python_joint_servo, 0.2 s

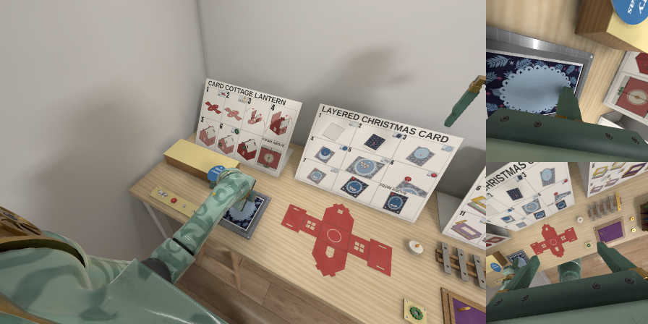R joints 90 -17 42 44 55 164 100, 604 -216 418, 0 0 -100, -17 -99 0, 110. L joints 12 3 -5 89 25 -82 119, 502 236 22, 47 1 -88, 88 -1 47, 0. Torso joints 441. Base. Head 29 46. Camera 106 39 659, 61 33 -72, 48 -88 0
right.servo_j([1.572, -0.297, 0.729, 0.763, 0.966, 2.867, 1.744])
right.gripper.move(0.110)
left.servo_j([0.210, 0.061, -0.090, 1.550, 0.435, -1.440, 2.077])
left.gripper.move(0.000)
torso.move(0.441)
base.move(0.000, 0.000, 0.000)
head.move(0.500, 0.799)

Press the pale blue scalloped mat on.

right.servo_j([1.573, -0.301, 0.735, 0.768, 0.956, 2.868, 1.738])
left.servo_j([0.191, 0.058, -0.070, 1.631, 0.456, -1.494, 2.078])
left.gripper.move(0.028)
